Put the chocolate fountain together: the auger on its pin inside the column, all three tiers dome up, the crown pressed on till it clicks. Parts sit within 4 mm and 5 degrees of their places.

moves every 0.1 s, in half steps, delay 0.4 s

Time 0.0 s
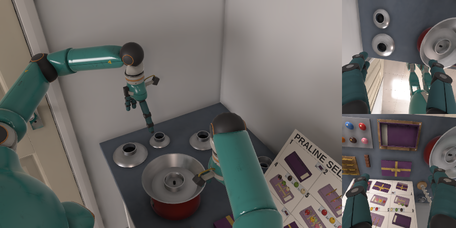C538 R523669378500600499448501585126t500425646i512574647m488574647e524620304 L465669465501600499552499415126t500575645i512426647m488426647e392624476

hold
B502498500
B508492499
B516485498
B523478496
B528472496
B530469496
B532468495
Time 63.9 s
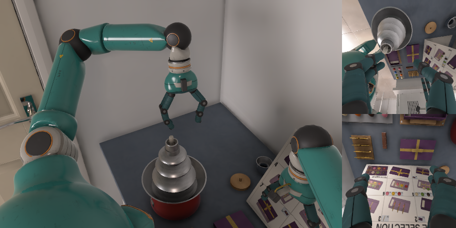C538 R562669366500600499450501587126t500425646i512574647m488574647e560619292 L505644430506597475596501527063t500541645i512461646m488461647e430599461

L562508525497464495500
L560524526498464496500
L562546525496466497500
L561564523497466495500
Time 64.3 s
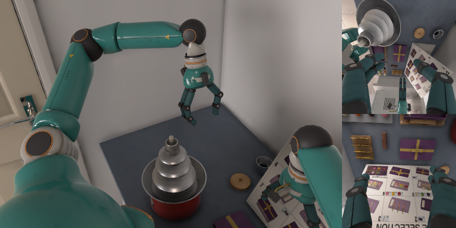C538 R562669366500600499450501587126t500425646i512574647m488574647e560620292 L519645436515596475585501552063t500541645i512461646m488461647e438599460

L561578523497464495500
L559582524497466495500
L559584524499466494500
L561586523499466494500e543530492
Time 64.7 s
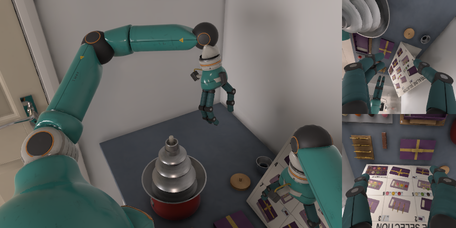C538 R562669365500600499450501587126t500425646i512574647m488574647e560620292 L533652442523595477568501573063t500541645i512461646m488461647e446603459

L560588521499466494500
L560586521500466496500
L560586521500466496500
L561586523499464494500
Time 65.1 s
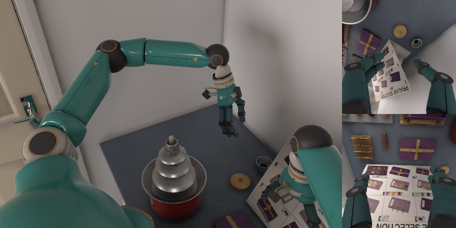C538 R562669366500600499450501587126t500425646i512574647m488574647e560620292 L547670447532593483547500588063t500541645i512461646m488461647e455610458

L558584522499466494500
L555578520502468495500
L547566517502474495500
L532544511500482496500
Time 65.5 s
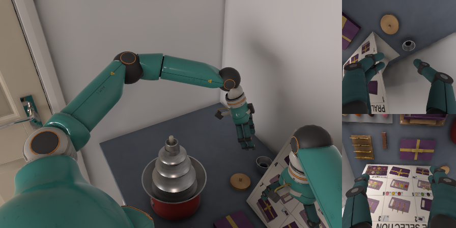C538 R562669366500600499450501587126t500425646i512574647m488574647e560620292 L560689452538592491523500597063t500541645i512461646m488461647e466620454

L517528507501488497500
L509512504
hold
hold
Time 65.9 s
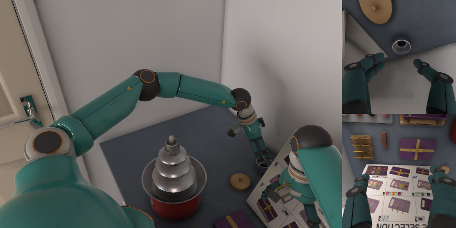C538 R562669366500600499450501587126t500425646i512574647m488574647e560620292 L571704456542591499502500600063t500541645i512461646m488461647e476630448

hold
L500506500
L500512500
L500526500
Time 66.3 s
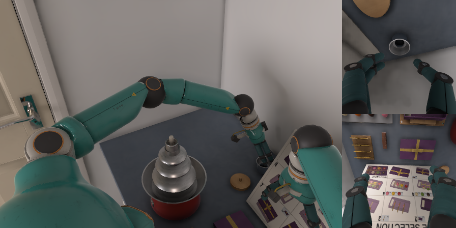C538 R562669366500600499450501587126t500425646i512574647m488574647e560619292 L573707456543590501498500600063t500541645i512461646m488461647e477631447

L500534500
L500546500
L500550500
L499548498
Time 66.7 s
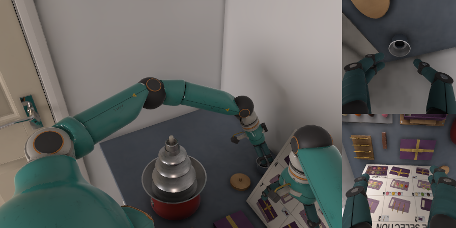C538 R562669366500600499450501587126t500425646i512574647m488574647e560620292 L573709457543590501498500600063t500541645i512461646m488461647e477633446

L500538500
L500528500
L500516500
L501508497
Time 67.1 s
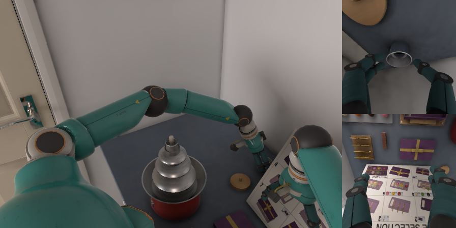C538 R562669366500600499450501587126t500425646i512574647m488574647e560620292 L573720456543590501498500600063t500541645i512461646m488461647e479640445

hold
hold
hold
Lt500492500i500508500m500508500
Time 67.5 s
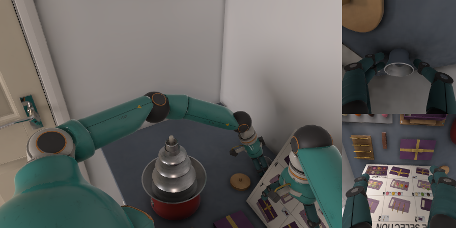C538 R562669366500600499450501587126t500425646i512574647m488574647e560619292 L573724456543590501498500600063t500541645i512461646m488461647e479643443

Lt500488500i500512500m500512500
Lt500488500i500512500m500512500
Lt500492500
Lt500493499i500505499m500505499
Lt500484495i500511497m500512496
Lt500475491i500518495m500520494
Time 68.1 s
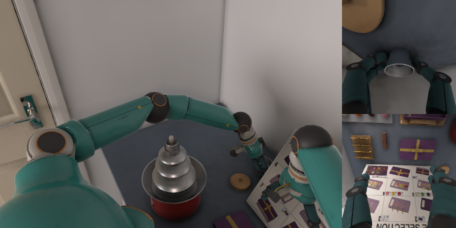C538 R562669366500600499450501587126t500425646i512574647m488574647e560620292 L573724456543590501498500600047t500533645i512468646m488468647e479643443

Li500518495
Lt500475491i500520495m500521494
Li500520494
Lm500521494
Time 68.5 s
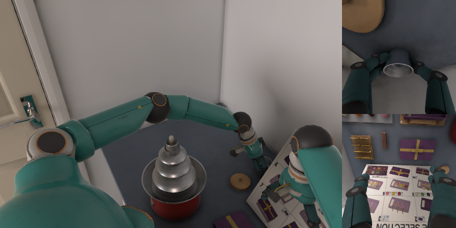C538 R562669366500600499450501587126t500425646i512574647m488574647e560620292 L573724456543590501498500600040t500529645i512472646m488471646e479643443

Lt500475491
hold
L500496500
L500488500
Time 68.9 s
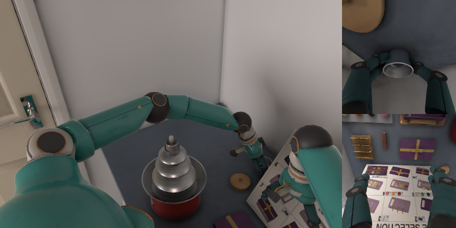C538 R562669366500600499450501587126t500425646i512574647m488574647e560620292 L573724456543590501498500600039t500528645i512473646m488472646e479643443

L498472501
L497454499
L490438498500504500500
L479428493500508500500
L464420487500512500500
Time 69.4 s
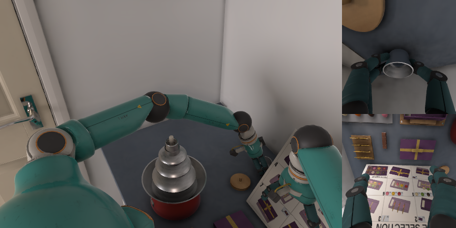C538 R562669366500600499450501587126t500425646i512574647m488574647e560620292 L573722456543590501498500600039t500528645i512473646m488472646e479641444

L453418481500518500500
L443418480498522501500
L440418479498524501500e438438529
L442420478499522503500e439442522
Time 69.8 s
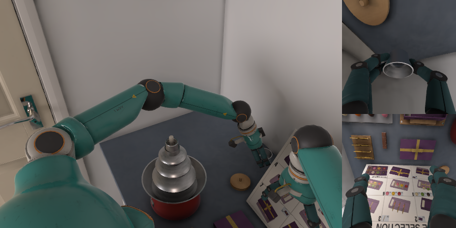C538 R562669366500600499450500587126t500425646i512574647m488574647e560620292 L570708455544590500502499600039t500528645i512473646m488472646e472628451

L441418476500522500500
L439420477498524501500
L440416479498524501500
L441418476498524501500
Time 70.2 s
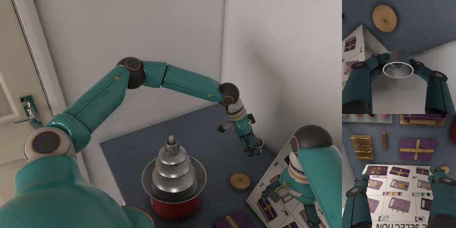C538 R562669366500600499450500587126t500425646i512574647m488574647e560619292 L557690451543590493518499598039t500528645i512473646m488472646e459615457

L441418476501524502500
L439416477501524502500
L440416479498524501500
L439422477498524501500
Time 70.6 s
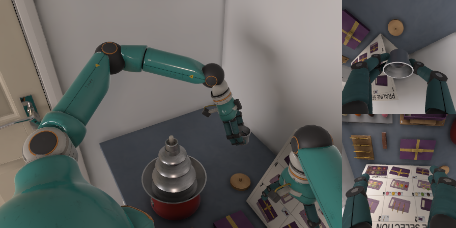C538 R562669366500600499450500587126t500425646i512574647m488574647e560620292 L544673446541590486534499594039t500528645i512473646m488472646e445607461

L438430475498524501500
L433444473498526501500e449482497
L423464472498530501500
L415484469500532500500
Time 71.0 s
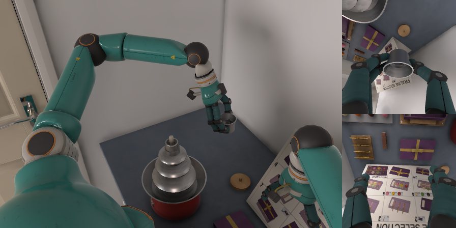C538 R562669365500600499450500587126t500425646i512574647m488574647e560620292 L532657441538590480548499588039t500528645i512473646m488472646e435603462

L410500467501534502500
L411506466499534503500
L421508468498532501500
L438506475498524501500
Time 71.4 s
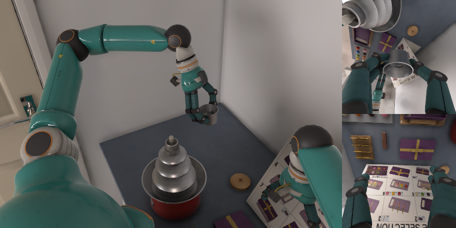C538 R562669365500600500450500587126t500425646i512574647m488574647e560619292 L514644435533590472567499574039t500528645i512473646m488472646e419600462

L459504485498516501500
L479504493
L494502496501504502500
hold
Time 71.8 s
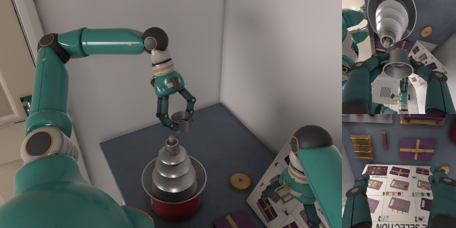C538 R562669366500600499450500587126t500425646i512574647m488574647e560619292 L496646427525590465582499557039t500528645i512473646m488472646e407603462

hold
hold
L500502500
L500508500501500502500
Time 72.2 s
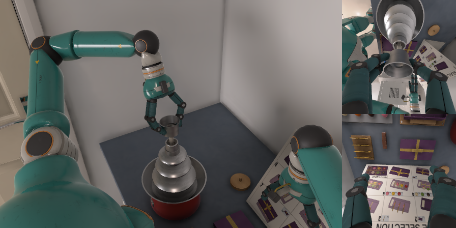C538 R562669366500600499450501587126t500425646i512574647m488574647e560619292 L492646426523590464586499552039t500528645i512473646m488472646e405603461

L502516499502500504500
L502522499504500504500
L502528499506500504500
L502530499506500504500
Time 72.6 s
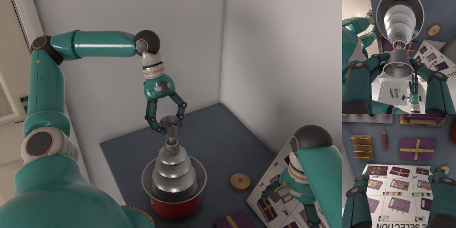C538 R562669366500600499450501587126t500425646i512574647m488574647e560619292 L492647426522591464586500552039t500528645i512473646m488472646e406603462

L500530500504500504500
L500526500
L500522500
L500518500
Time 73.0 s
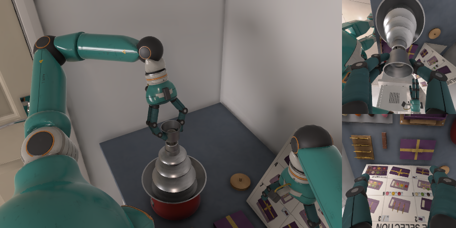C538 R562669366500600499450501587126t500425646i512574647m488574647e560619292 L492653426519593467586500552039t500528645i512473646m488472646e408604462

L500512500
L500506500
hold
L500502500
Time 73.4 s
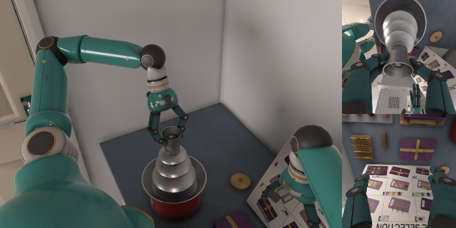C538 R562669366500600499450501587126t500425646i512574647m488574647e560619292 L492658426518593468586501552039t500528645i512473646m488472646e409605463

hold
hold
L500502500
L500504500
L500510500
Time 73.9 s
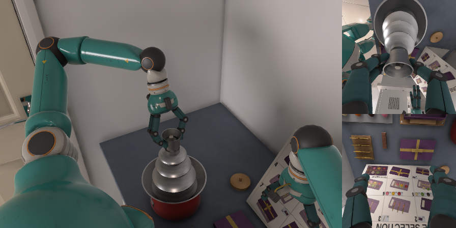C538 R562669366500600499450501587126t500425646i512574647m488574647e560619292 L492659426518593468586501552039t500528645i512473646m488472646e409605463

L500514500
L500514500
L500514500501500502500
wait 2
L500510500
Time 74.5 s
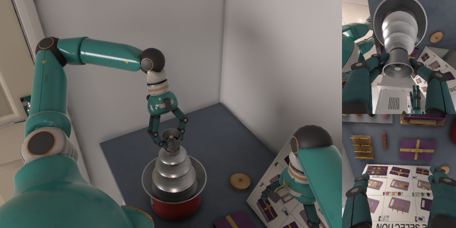C538 R562669365500600499450501587126t500425646i512574647m488574647e560619292 L492659426519593468586500552038t500528645i512473646m488472646e408605463

L500506500
L502502499e499492498
L502496499
L500494500
L500492500
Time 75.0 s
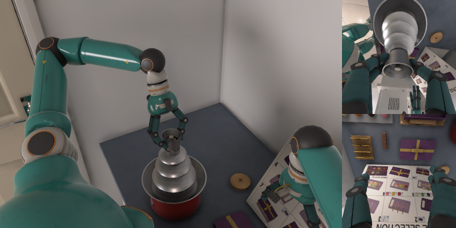C538 R562669365500600499450501587126t500425646i512574647m488574647e560620292 L492659426518593469586501552038t500528645i512473646m488472646e409605463

hold
hold
hold
hold
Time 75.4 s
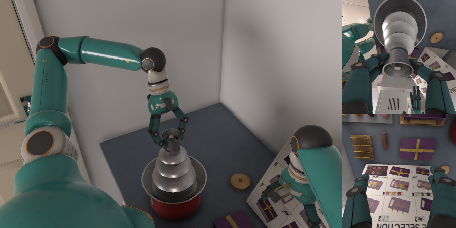C538 R562669366500600499450501587126t500425646i512574647m488574647e560619292 L492659426518593469586501552038t500528645i512473646m488472646e409604462

L500500500t500487497i500511498m500511498
L500502500t500499500i500501500m500501500
L500502500t500501500i500499500m500499500
Lt500502500i500497500m500497500
Lt500503500i500497500m500497500
Lt500506500i500494500m500494500
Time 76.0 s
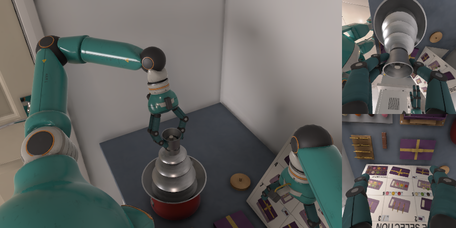C538 R562669366500600499450501587126t500425646i512574647m488574647e560619292 L492659426518593469586501552039t500528645i512472646m488472647e409604462

Lt500506500i500494500
Li500495500
Lt500504500i500496500m500497499
L499492498t500508500i500493500m500493499
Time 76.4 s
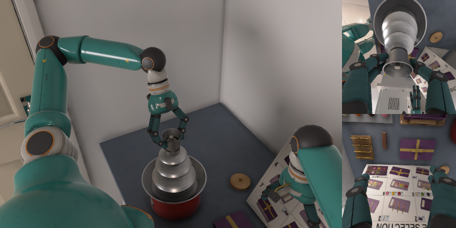C538 R562669366500600499450501587126t500425646i512574647m488574647e560619292 L492659426518593469586501552046t500531645i512469647m488468647e409604462

L497480499m500493500
L498462501i500495500
L495448503
L479442506
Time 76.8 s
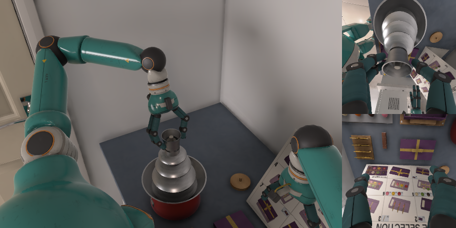C538 R562669366500600499450501587126t500425646i512574647m488574647e560619292 L492659426518593469586501552057t500537645i512463646m488463647e409604462

L458444510
L435454517
L419464521
L411472523
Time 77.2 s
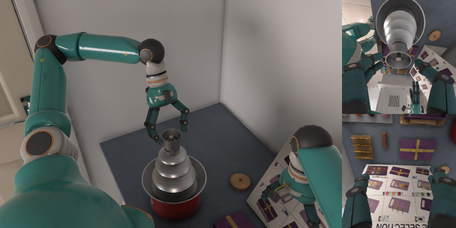C538 R562669366500600499450501587126t500425646i512574647m488574647e560619292 L491650426518593469586501552069t500543645i512458647m488457647e407602461

L407474524
L414478521
L428482518
L449486514e466522486
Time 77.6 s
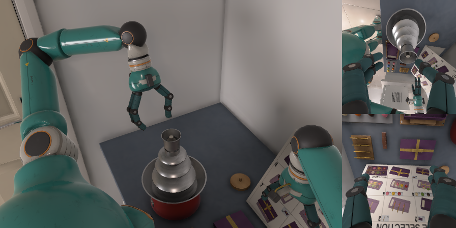C538 R562669366500600499450500587126t500425646i512574647m488574647e560619292 L476640430519593469586500552069t500544645i512457647m488457647e391605458

L469490509
L487496505
hold
hold
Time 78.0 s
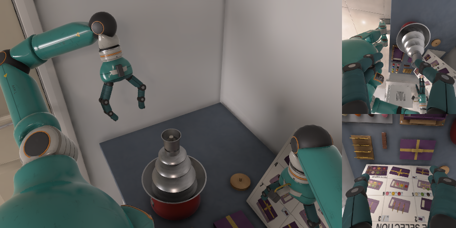C538 R562669366500600500450500587126t500425646i512574647m488574647e560619292 L459635435519593469585500552069t500544645i512457647m488457647e378610452

hold
hold
hold
hold
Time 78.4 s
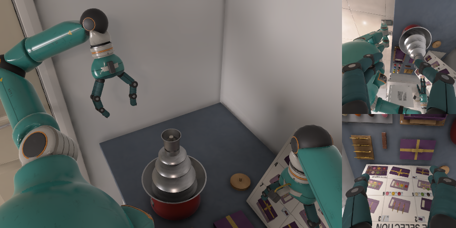C538 R562669366500600499450501587126t500425646i512574647m488574647e560619292 L456635436518593469586501552069t500544645i512457647m488457647e377611452

hold
hold
hold
hold
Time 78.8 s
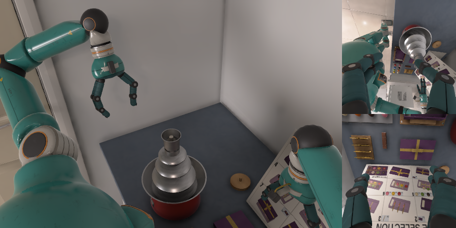C538 R562669366500600499450501587126t500425646i512574647m488574647e560619292 L456635436518593469586501552069t500544645i512457647m488457647e377611452

hold
hold
hold
hold
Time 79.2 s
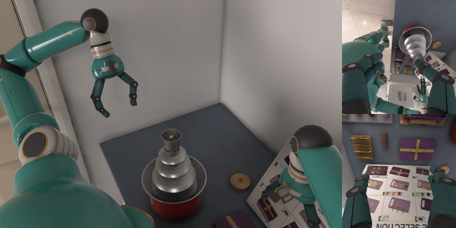C538 R562669366500600499450501587126t500425646i512574647m488574647e560619292 L456635436518593469586501552069t500544645i512457647m488457647e377611452

done
